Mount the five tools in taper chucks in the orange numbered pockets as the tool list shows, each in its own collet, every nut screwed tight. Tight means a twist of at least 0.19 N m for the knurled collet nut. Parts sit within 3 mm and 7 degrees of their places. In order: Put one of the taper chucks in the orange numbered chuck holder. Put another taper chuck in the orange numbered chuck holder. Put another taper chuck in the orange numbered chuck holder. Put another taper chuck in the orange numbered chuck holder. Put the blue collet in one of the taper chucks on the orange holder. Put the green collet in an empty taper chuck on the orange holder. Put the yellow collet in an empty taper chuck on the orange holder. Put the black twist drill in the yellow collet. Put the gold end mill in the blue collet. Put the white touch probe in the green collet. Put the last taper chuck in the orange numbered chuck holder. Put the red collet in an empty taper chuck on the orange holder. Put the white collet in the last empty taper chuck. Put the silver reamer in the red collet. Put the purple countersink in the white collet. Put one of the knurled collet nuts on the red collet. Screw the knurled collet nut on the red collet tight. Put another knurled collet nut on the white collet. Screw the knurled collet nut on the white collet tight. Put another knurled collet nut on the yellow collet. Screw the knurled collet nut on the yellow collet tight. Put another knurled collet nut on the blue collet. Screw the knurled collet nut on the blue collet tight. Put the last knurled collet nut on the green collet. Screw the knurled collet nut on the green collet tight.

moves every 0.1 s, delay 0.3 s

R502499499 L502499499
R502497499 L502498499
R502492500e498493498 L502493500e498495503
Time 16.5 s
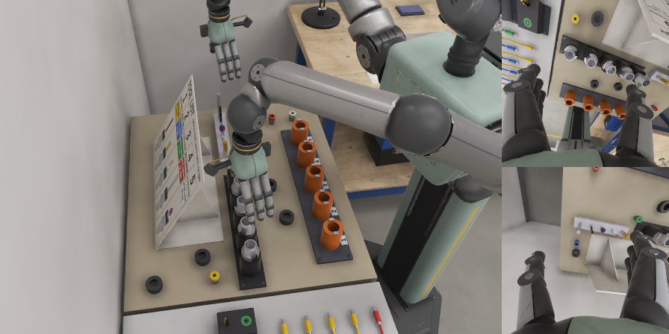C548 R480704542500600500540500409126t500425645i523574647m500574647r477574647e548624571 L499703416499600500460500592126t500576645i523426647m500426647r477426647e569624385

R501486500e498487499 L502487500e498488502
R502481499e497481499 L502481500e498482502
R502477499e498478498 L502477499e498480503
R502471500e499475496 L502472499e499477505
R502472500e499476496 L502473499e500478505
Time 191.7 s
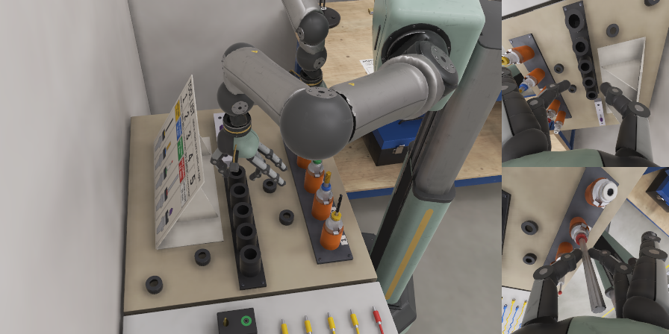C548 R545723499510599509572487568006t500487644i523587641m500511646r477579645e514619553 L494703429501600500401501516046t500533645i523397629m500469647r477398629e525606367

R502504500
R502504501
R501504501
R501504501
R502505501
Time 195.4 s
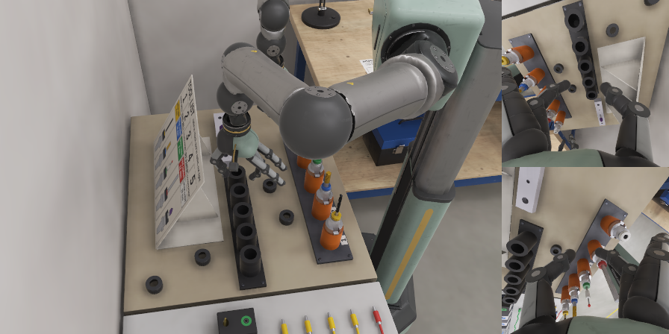C548 R517722510509599507576488564030t500476645i523598633m500523646r477602630e519611566 L494704429501600500401501516046t500533645i523397629m500469647r477398629e524606367

R452529520499503502500
R456527518499503502500
R462523516500503501500i500504496
R473516511500502501500i500506494
R484509506
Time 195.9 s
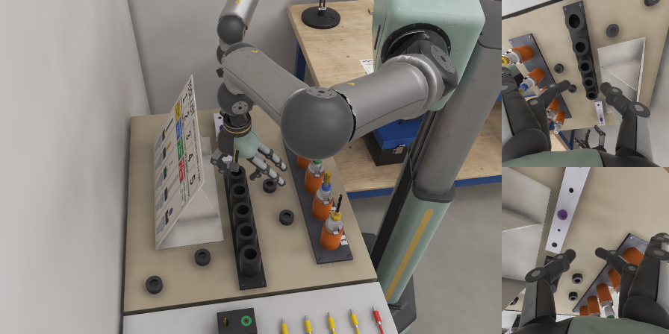C548 R490739521508600506579490561030t500476645i523598633m500523646r477602630e517624568 L494703429501600500401501516046t500533645i523397629m500469647r477398629e525606367

R493504503
Ri500504496
hold
hold
hold
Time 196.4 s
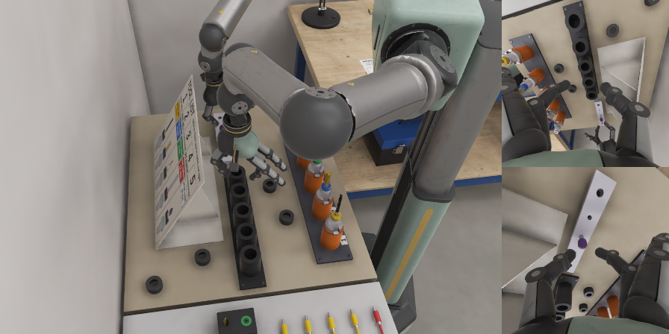C548 R478745525508600505580491559030t500476645i523599632m500523646r477602630e516630565 L494703429501600500401501516046t500533645i523397629m500469647r477398629e525606367

R501506501
R501513501t500501500i500504496m500499500
R502517500t500502500i500504497m500495499
R501517500t500501500i500504496m500499500
R501514501t500504500m500496500
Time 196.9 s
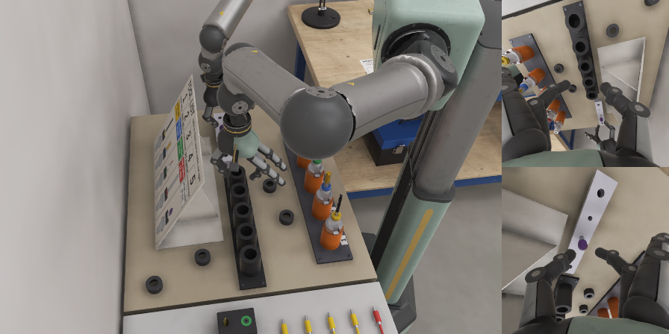C548 R478747525507600505580491559030t500476645i523598633m500523646r477602630e516631564 L494703429501600500401501516046t500533645i523397629m500469647r477398629e525606367

R501510501t500504500m500496500
R502505501m500496500
R502501501t500504500m500496500
Rt500504500m500496500
Rt500504500m500496500
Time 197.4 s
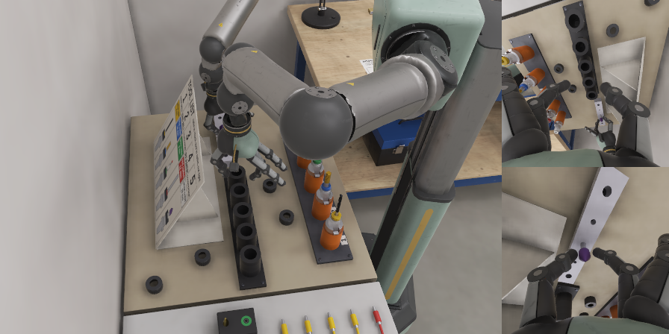C548 R478755525507600505580491559021t500479645i523602629m500518646r477602630e515637562 L494703429501600500401501516046t500533645i523397629m500469647r477398629e525606367

Rt500499500m500496500
Rt500502499m500496498
Rt500507497i500497502m500489495r500498502
Rt500513495i500495504m500484492r500494505
Rt500513495i500494505m500484493r500492506
Ri500494505r500493506
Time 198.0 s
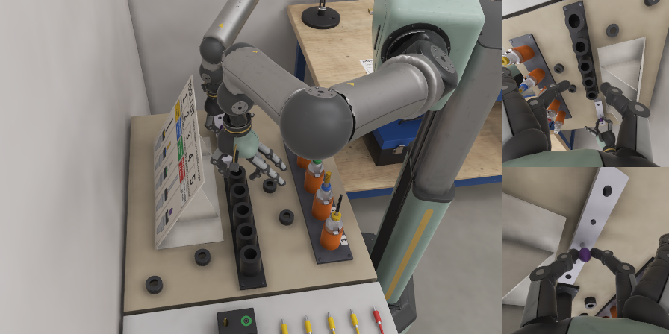C548 R478755525507600505580491559016t500481645i523602629m500514647r477602630e515637562 L494703429501600500401501516046t500533645i523397629m500469647r477398629e525606367

R501497501i500494505r500494505
R501487501i500493505r500493504
R503475501i500493504
R510467501i500493504r500497502e502475510
R521464500i500493504e504471515
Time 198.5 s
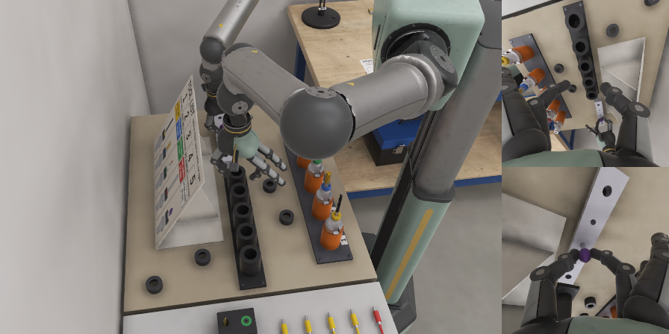C548 R478755525507600505580491559013t500483644i523595635m500513645r477594636e515637562 L494704429501600500401501516046t500533645i523397629m500469647r477398629e525606367

R536468500
R548473500i500495503r500503498
R556476501500500500500i500495503
R558474500i500495503
R560475500i500495503e511483517
